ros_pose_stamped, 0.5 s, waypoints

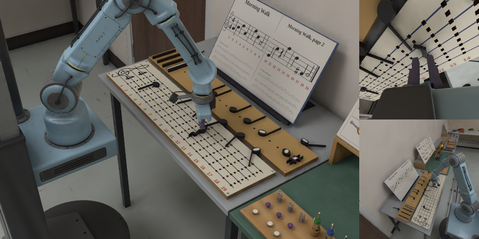R 435 -234 40, -1 0 -100, -46 -89 0, 15. Base. Camera -312 -1283 1038, 42 67 -61, 84 -54 -1
pose: {position: {x: 0.4345, y: -0.2337, z: 0.0404}, orientation: {x: 0.971, y: -0.239, z: -0.002, w: 0.002}}
gripper: {position: 0.0151}
base: {forward: 0.0000, left: 0.0000, turn_left: 0.000}

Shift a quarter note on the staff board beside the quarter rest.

pose: {position: {x: 0.5240, y: -0.1472, z: 0.0496}, orientation: {x: 0.906, y: -0.424, z: -0.002, w: 0.002}}
gripper: {position: 0.0271}
base: {forward: 0.0000, left: 0.0002, turn_left: 0.000}
